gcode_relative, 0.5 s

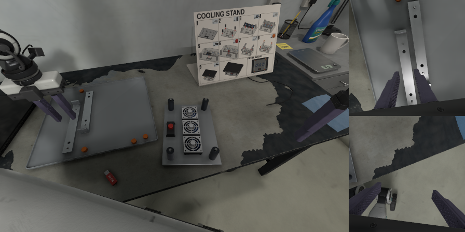R 392 -295 168, 0 0 -100, 0 -100 0, 128. L 357 474 60, 0 0 -100, 48 -88 0, 37. Base. Head 15 52. Camera 143 19 468, 60 16 -78, 25 -97 0

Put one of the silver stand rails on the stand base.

T2 G91 G1 X-0.1 Y0.0 Z-38.5 A-0.1 B0.0 C0.5 S36.6
